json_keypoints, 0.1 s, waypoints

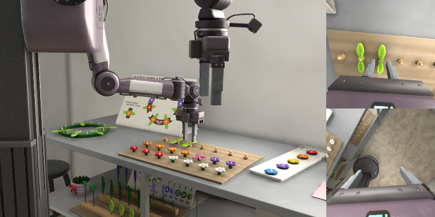R 393 -328 331, 0 0 -100, 0 -100 0, 110. L 463 350 45, 0 0 -100, 74 -67 0, 32. Base. Camera 236 -1038 434, 8 98 -18, 100 -8 1
{"right": {"points": [393.1, -328.6, 450.6, 392.9, -263.5, 330.7, 392.9, -393.5, 330.5]}, "left": {"points": [463.2, 350.1, 165.0, 482.2, 332.2, 45.0, 443.7, 367.4, 45.0]}, "base": [0.0, 0.0, 0.000]}

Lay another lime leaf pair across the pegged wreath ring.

{"right": {"points": [392.9, -327.9, 450.8, 392.9, -262.8, 330.9, 392.8, -392.8, 330.8]}, "left": {"points": [464.2, 350.7, 155.5, 483.3, 332.9, 35.5, 444.5, 367.8, 35.5]}, "base": [0.1, 0.1, 0.000]}
